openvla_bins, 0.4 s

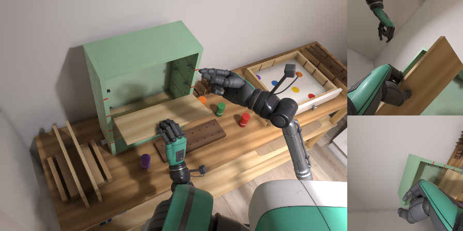R 84 -110 737, -95 -21 -22, -10 -47 87, 9, tips 16 29 125, 15 64 125, 6 43 74, -10 40 66, -22 39 59. L -23 32 966, -50 -74 46, -30 64 70, 7, tips 16 -35 124, 21 -58 126, 4 -56 125, -12 -54 121, -28 -54 110. Base. Camera 1126, 10 -57 -81

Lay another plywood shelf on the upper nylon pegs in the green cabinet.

128 128 128 128 128 128 25 128 128 128 128 128 128 128 128 128 128 128 128 128 128 128 112 111 151 128 128 128 0 128 128 128 128 128 128 128 128 128 128 128 128 128 128 128 128 128 128
